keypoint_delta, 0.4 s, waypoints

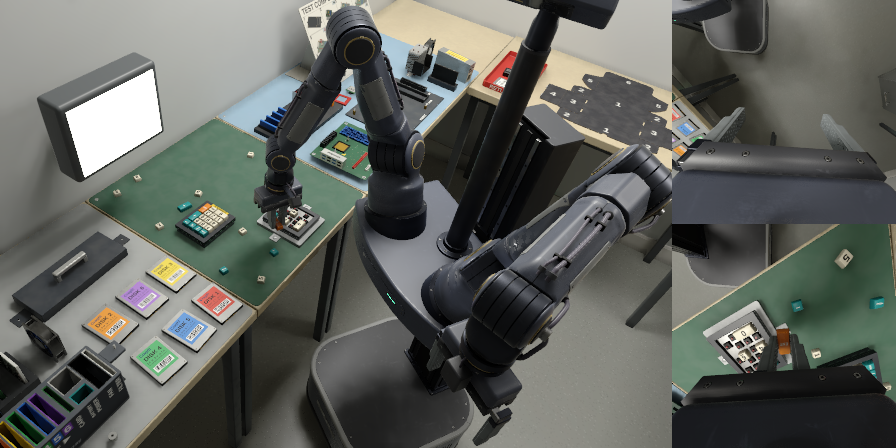R -40 982 953, 0 100 -1, -82 -1 -57, 17. L 255 696 353, 0 100 0, 42 0 -91, 110. Base. Camera 1054, 8 71 70, 99 -11 0

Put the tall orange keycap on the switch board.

R566504568490499507514500495 L500500500500499501500500501 B500500500
